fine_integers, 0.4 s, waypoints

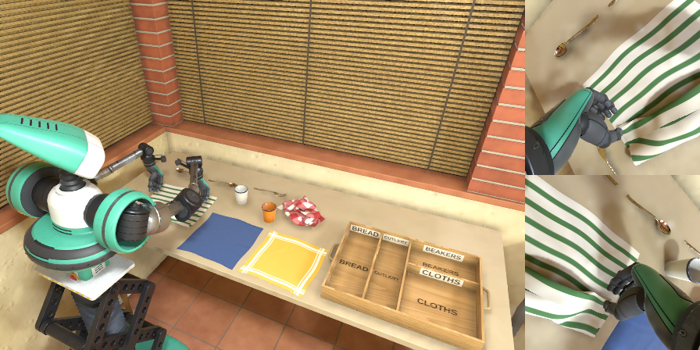R 571 -29 862, -55 2 -84, 83 -2 -55, 19, tips 15 30 124, 21 64 125, 4 64 126, -12 65 122, -27 67 109. L 568 221 863, -56 0 -83, -83 1 56, 29, tips 15 -25 124, 21 -69 125, 4 -69 125, -13 -69 122, -28 -71 109. Base. Camera -555 -961 1915, 76 37 -54, 44 -90 -1
57086,-2930,86222,-19049,-18623,5465,1938,1477,2982,12435,2103,6403,12525,404,6437,12554,-1243,6477,12179,-2749,6674,10911,56822,22052,86276,18763,-18924,-5652,2874,1477,-2505,12419,2136,-6868,12535,404,-6891,12512,-1254,-6913,12184,-2770,-7119,10949,0,0,0

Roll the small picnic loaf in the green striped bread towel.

57907,-2979,88754,-20054,-19594,4181,3432,1467,1990,12435,2107,7378,12533,401,7334,12555,-1246,7376,12181,-2752,7569,10915,57632,22100,88831,19741,-19923,-4211,4379,1472,-1552,12421,2138,-7843,12534,402,-7873,12515,-1257,-7898,12188,-2773,-8106,10955,-1,3,0
